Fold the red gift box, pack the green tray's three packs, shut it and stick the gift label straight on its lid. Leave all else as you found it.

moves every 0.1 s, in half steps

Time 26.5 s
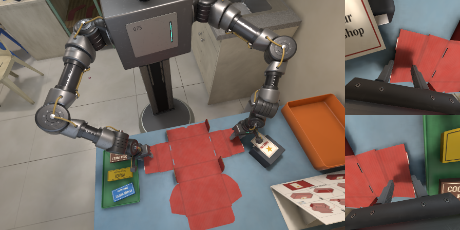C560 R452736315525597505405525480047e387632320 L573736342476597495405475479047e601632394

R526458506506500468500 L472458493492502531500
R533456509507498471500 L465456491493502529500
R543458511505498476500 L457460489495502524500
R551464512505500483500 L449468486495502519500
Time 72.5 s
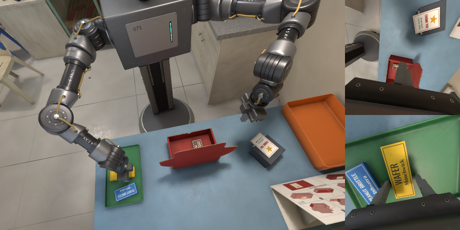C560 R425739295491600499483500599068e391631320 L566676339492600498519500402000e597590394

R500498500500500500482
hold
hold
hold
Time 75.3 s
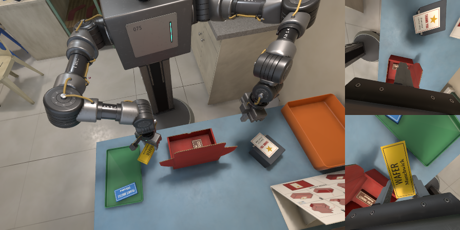C560 R462709322496600492408499538051e412609318 L566676339492600498519500402000e597590394

R571500528500462500500
R573500522499462497500
R574500519499460497500
R575500517500462500500
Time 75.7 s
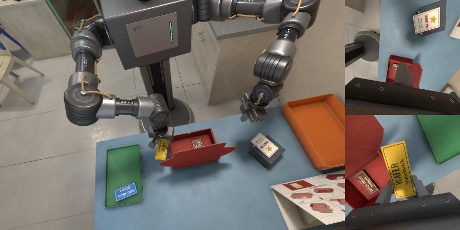C560 R476709326499600491401500514051e426609320 L566676339492600498519500402000e597590394

R575504517500462500500
R576506515500462500500e567500522
R577512511498466499500e568504525
R578520509498472499500e572516530
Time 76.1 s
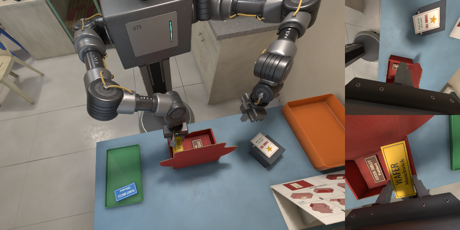C560 R494711329501600491401499485051e441610324 L566676339492600498519500402000e597590393

R569532504e562530529
R555538498501496498500e547532523
R531524497
R509510499
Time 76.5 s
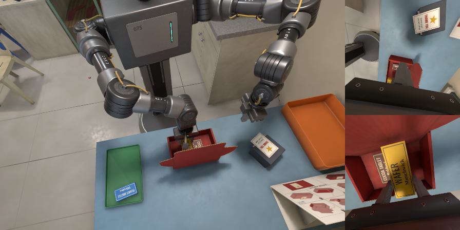C560 R504717329502600492402500481051e451616329 L567676339491600498519500402000e597590394

hold
hold
R500528494
R503558488
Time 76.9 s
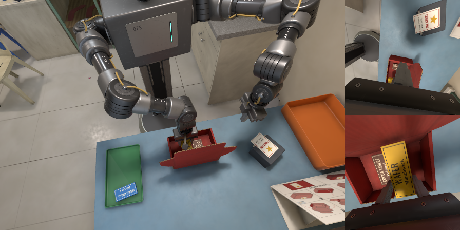C560 R504721328502600492402500481051e451617329 L566676339492600498519500402000e597590394

R502582490
R500584494498498499500
R500574500e504570512
R500554500498500499510e500556511
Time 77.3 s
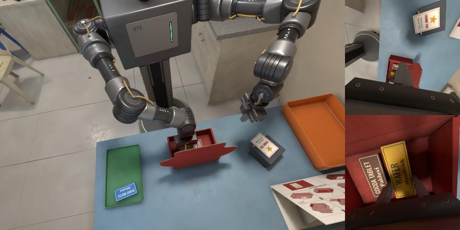C560 R504737327502600492402500480051e453631332 L566676339492600498519500402000e597590394

R498530499500500500508
hold
hold
hold
hold
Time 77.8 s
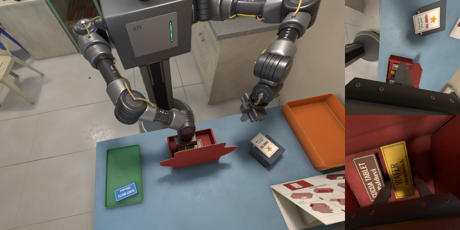C560 R504739327502600492402500480059e453635333 L566676339492600498519500402000e597590394

hold
hold
R499472504
R500444506
R500420506500502500500
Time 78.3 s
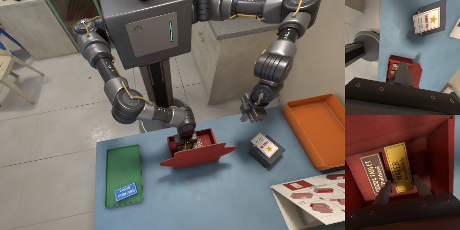C560 R504732328502600491402500480059e452631331 L566676339491600498519500402000e597590394

R494408509500506500500
R483408506500518500500
R465416501499530502509
R440440494501536503500
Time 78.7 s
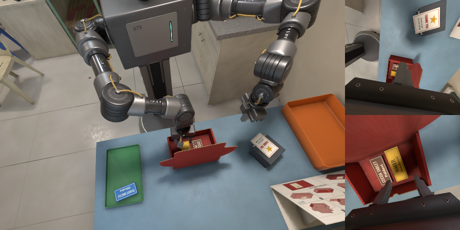C560 R499713328500600490400500495059e447618327 L566676339491600498519500402000e597590394

R419460487502538501500e431470468 Le500502500
R408480483502538501500
R406490482502538501500
R404496482500538500500e419482477
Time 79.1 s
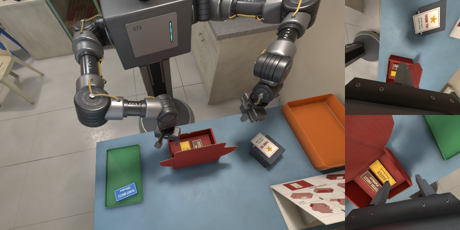C560 R480709325498600491403500523068e431614321 L566676339491600498519500402000e597590394

R406496478500538500500e423472483
R411496469502538501500e422482486
R414496457501538503500e423492489
R424496442499538502500
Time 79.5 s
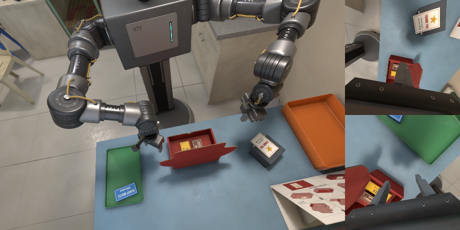C560 R462708318496600492413500549068e414610318 L566676339491600498519500402000e597590394

R433498431500538500500
R441502425502538501500
R445500420500536500500
R448500419500536500500
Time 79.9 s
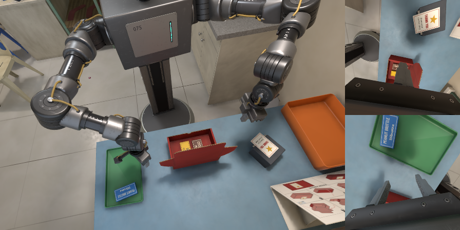C560 R449708302494600494429500570068e402611317 L566676339492600498519500402000e597590394

R450500420500536500500
R448502419499538502500
R448504419499538502500
R450514420498538499500e498514499
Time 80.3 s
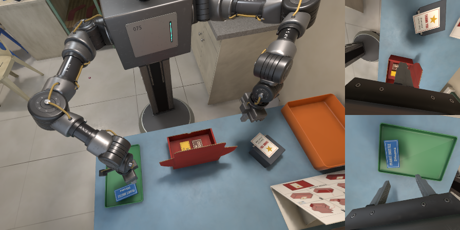C560 R438709285492600497451499587068e398613318 L566676339492600498519500402000e597590394

R451524423498536499500e509520499
R458532436497524501500e515532500
R469532449
R481522471500502500500
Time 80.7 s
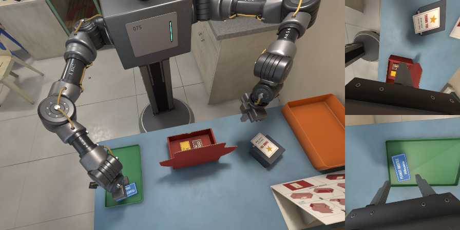C560 R430715272492600497464500593068e401619317 L566676339492600498519500402000e597590394

hold
hold
hold
hold
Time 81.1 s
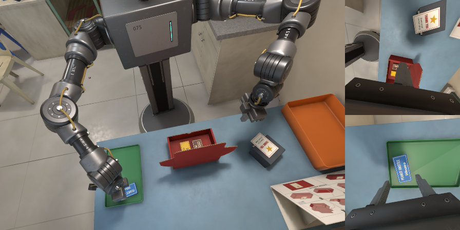C560 R429716272492600497464499593068e402620317 L566676339492600498519500402000e597590393

hold
R506530502500500500503
R510562506500498500500
R514584508
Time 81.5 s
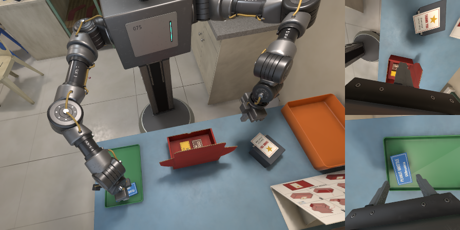C560 R430722273492600498464499593071e404624318 L566676339492600498519500402000e597590393

R513588505
R507576505
R503556503
R502528501
